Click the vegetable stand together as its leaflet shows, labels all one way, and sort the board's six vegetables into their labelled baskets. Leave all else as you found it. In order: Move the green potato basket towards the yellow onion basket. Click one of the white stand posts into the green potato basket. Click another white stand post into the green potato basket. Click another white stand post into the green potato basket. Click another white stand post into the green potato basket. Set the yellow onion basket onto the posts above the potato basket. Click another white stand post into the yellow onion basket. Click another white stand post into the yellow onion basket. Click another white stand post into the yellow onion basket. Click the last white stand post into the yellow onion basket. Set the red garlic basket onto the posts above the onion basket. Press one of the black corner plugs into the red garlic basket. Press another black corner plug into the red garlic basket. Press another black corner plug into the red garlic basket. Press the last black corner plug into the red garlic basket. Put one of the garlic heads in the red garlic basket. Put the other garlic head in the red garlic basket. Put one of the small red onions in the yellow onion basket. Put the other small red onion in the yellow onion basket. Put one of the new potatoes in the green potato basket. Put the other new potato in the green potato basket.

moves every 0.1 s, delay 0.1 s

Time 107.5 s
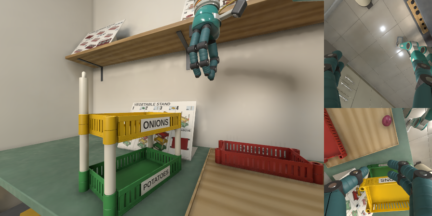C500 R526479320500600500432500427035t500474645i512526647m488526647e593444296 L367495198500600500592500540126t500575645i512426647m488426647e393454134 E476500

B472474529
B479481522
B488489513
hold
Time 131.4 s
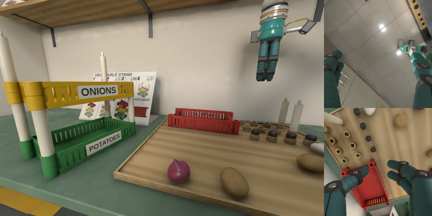C512 R586499345499600500440499420034t500474645i512525646m488525646e623451281 L375489170500600500581500558126t500575645i512426647m488426647e417448110 E464512

R561518516500502499500
R560519515500503499500
R556518515
R552515514501502499500
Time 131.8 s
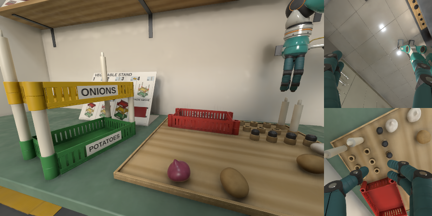C512 R611507352499600500437499422034t500474645i512525646m488525646e626452278 L375490170500600500581500558126t500575645i512426647m488426647e417448110 E464512

R540512511e499503503
R528508507500501499500
R514504504
hold
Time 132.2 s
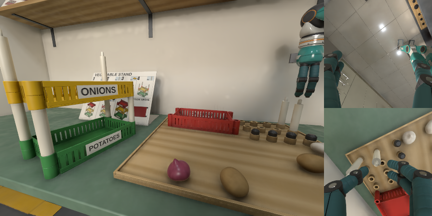C512 R622509354500600500436500423034t500474645i512525646m488525646e625452279 L375489170500600500581500558126t500575645i512426647m488426647e417448110 E464512

hold
hold
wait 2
R499500501
hold
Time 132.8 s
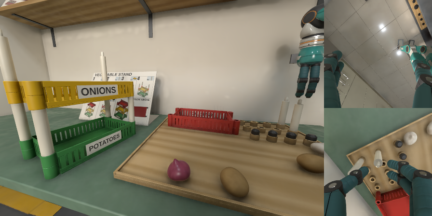C512 R622509354500600500436500423034t500474645i512525646m488525646e625452279 L375489170500600500581500558126t500575645i512426647m488426647e417448110 E464512

hold
R499500500
hold
hold
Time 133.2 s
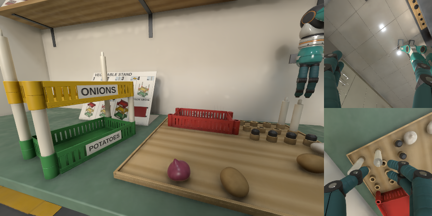C512 R621509355500600500436500423034t500474645i512525646m488525646e625452279 L375489170500600500581500558126t500575645i512426647m488426647e417448110 E464512

R500515499
R500531499500500501500
R500537499
R500536500
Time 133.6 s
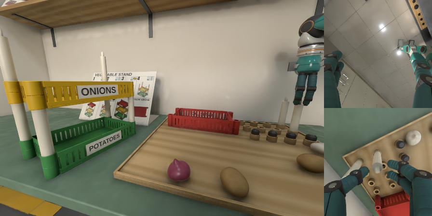C512 R621522354500600500436499423034t500474645i512525646m488525646e625452280 L375489170500600500581500558126t500575645i512426647m488426647e417448110 E464512

R500535500501500500500
R500533500
R500528499
R500521499
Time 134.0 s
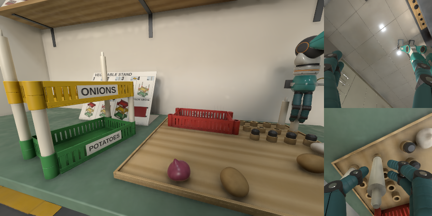C512 R621534354500600500436500423034t500474645i512525646m488525646e623452283 L375489170500600500581500558126t500575645i512426647m488426647e417448110 E464512

R500512500
hold
hold
hold
hold
